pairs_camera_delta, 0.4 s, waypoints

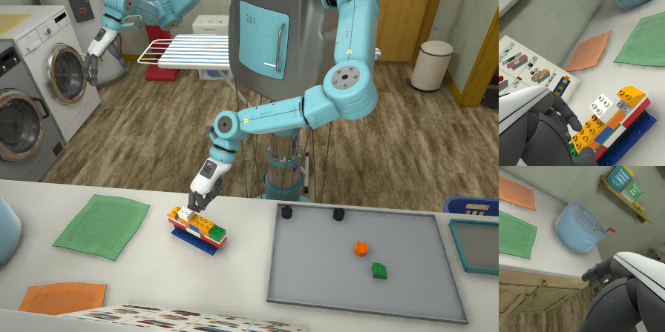R -434 -285 1090, 5 73 68, -73 49 -48, 96, tips 15 -12 123, 21 106 124, 4 106 125. L -108 100 908, 4 74 67, 61 -55 57, 15, tips 17 -26 106, 17 -68 108, 6 -44 70. Base. Camera 794, -5 -73 -68

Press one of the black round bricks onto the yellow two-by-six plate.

R: position x=+0 y=+0 z=+0 rotation rx=+0.0 ry=+0.0 rz=+0.0 | L: position x=+162 y=-1 z=+40 rotation rx=+1.3 ry=+11.7 rz=+10.6 grip=+1 thumb thumb_x=+0 thumb_y=+0 thumb_z=+0 index index_x=+0 index_y=+0 index_z=+0 middle middle_x=+0 middle_y=+0 middle_z=+5 | base forward=+0 left=+0 turn_left=+0.0
